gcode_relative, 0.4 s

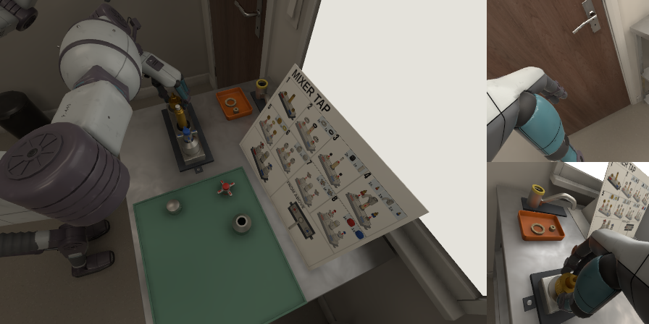R 726 -5 77, 0 3 -100, 72 -69 -1, 31, tips 22 34 153, 34 85 154, 10 85 154. L 706 475 204, 0 0 -100, -100 0 0, 119, tips 22 14 152, 30 -130 154, 6 -130 154. Base. Camera 691 -611 618, 23 47 -85, 91 -41 2

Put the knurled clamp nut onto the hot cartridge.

T1 G91 G1 X2.5 Y-0.5 Z0.4 A0.1 B-0.1 C-42.1 S15.9
